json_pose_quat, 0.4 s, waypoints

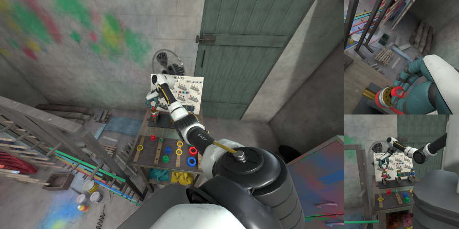R 609 -345 990, -1 0 -100, 73 68 -1, 14, tips 16 32 124, 25 60 126, 6 61 125, -10 42 56, -22 41 51. Base. Head -40 45. Camera 57 -57 1538, 54 -45 -71, -64 -77 0
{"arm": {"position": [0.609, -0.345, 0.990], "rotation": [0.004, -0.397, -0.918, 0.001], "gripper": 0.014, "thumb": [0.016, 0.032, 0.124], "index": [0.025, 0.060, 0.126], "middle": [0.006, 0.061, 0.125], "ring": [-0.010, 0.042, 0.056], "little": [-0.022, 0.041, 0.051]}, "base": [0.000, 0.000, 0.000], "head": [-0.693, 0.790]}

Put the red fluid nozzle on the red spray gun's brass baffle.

{"arm": {"position": [0.612, -0.347, 0.986], "rotation": [0.001, -0.398, -0.917, 0.002], "gripper": 0.000, "thumb": [0.017, 0.049, 0.119], "index": [0.023, 0.051, 0.123], "middle": [0.005, 0.052, 0.122], "ring": [-0.010, 0.042, 0.057], "little": [-0.021, 0.040, 0.052]}}
